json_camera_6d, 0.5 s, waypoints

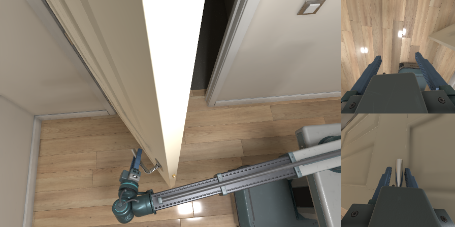R -134 166 1004, 10 -68 73, 48 -61 -63, 31. L -22 706 948, 1 33 94, -26 -91 32, 80. Camera 2014, -1 -33 -94
{"right": {"position": [-0.134, 0.166, 1.004], "rotation": [-0.873, -0.412, -0.260, 0.477, -0.612, -0.631], "gripper": 0.031}, "left": {"position": [-0.022, 0.706, 0.948], "rotation": [-0.966, 0.247, -0.074, -0.257, -0.912, 0.320], "gripper": 0.080}}

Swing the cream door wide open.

{"right": {"position": [-0.134, 0.165, 1.002], "rotation": [-0.874, -0.404, -0.270, 0.478, -0.608, -0.634], "gripper": 0.048}, "left": {"position": [-0.022, 0.707, 0.948], "rotation": [-0.966, 0.247, -0.074, -0.257, -0.912, 0.320], "gripper": 0.080}}
